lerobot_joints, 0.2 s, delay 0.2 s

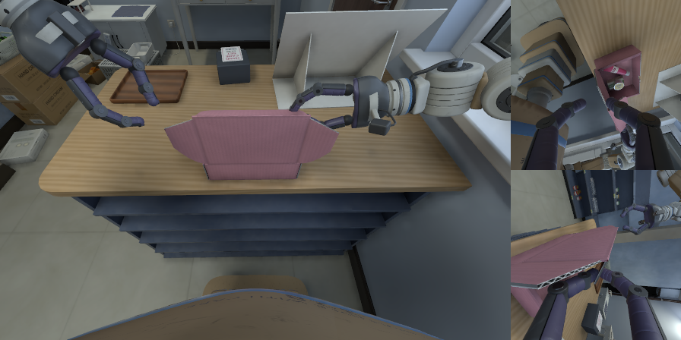R joints 76 55 -71 111 -31 24 84, 417 -85 1051, 12 95 -30, 21 27 94, 0, tips 0 -3 145, 0 12 147. L joints 135 44 -107 104 -65 46 -34, 374 185 1098, -2 -48 -88, 95 -29 14, 29, tips 0 23 146, 0 -22 147. Torso joints 453. Base. Head 0 54. Camera 98 0 1312, 58 0 -82, 0 -100 0
{"right_j1.pos": 76.0, "right_j2.pos": 55.1, "right_j3.pos": -70.7, "right_j4.pos": 110.9, "right_j5.pos": -31.4, "right_j6.pos": 24.2, "right_j7.pos": 84.3, "right_grip.pos": 0, "right_thumb_x.pos": 0.0, "right_thumb_y.pos": -3.2, "right_thumb_z.pos": 144.6, "right_index_x.pos": 0.0, "right_index_y.pos": 12.4, "right_index_z.pos": 146.6, "left_j1.pos": 135.1, "left_j2.pos": 43.7, "left_j3.pos": -106.8, "left_j4.pos": 103.8, "left_j5.pos": -64.9, "left_j6.pos": 46.4, "left_j7.pos": -34.4, "left_grip.pos": 23, "left_thumb_x.pos": 0.0, "left_thumb_y.pos": 23.4, "left_thumb_z.pos": 145.9, "left_index_x.pos": 0.0, "left_index_y.pos": -22.4, "left_index_z.pos": 146.6, "t1.pos": 452.9, "forward.pos": 0.0, "left.pos": 0.0, "turn_left.pos": 0.0, "pan.pos": 0.0, "tilt.pos": 54.5}

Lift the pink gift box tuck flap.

{"right_j1.pos": 76.7, "right_j2.pos": 55.7, "right_j3.pos": -70.5, "right_j4.pos": 110.3, "right_j5.pos": -32.3, "right_j6.pos": 25.4, "right_j7.pos": 84.1, "right_grip.pos": 0, "right_thumb_x.pos": 0.0, "right_thumb_y.pos": -4.4, "right_thumb_z.pos": 144.8, "right_index_x.pos": 0.0, "right_index_y.pos": 13.3, "right_index_z.pos": 146.7, "left_j1.pos": 135.1, "left_j2.pos": 43.7, "left_j3.pos": -106.8, "left_j4.pos": 103.8, "left_j5.pos": -64.9, "left_j6.pos": 46.4, "left_j7.pos": -34.4, "left_grip.pos": 24, "left_thumb_x.pos": 0.0, "left_thumb_y.pos": 23.1, "left_thumb_z.pos": 145.9, "left_index_x.pos": 0.0, "left_index_y.pos": -22.8, "left_index_z.pos": 146.7, "t1.pos": 452.7, "forward.pos": 0.1, "left.pos": 0.0, "turn_left.pos": 0.0, "pan.pos": 0.0, "tilt.pos": 54.5}
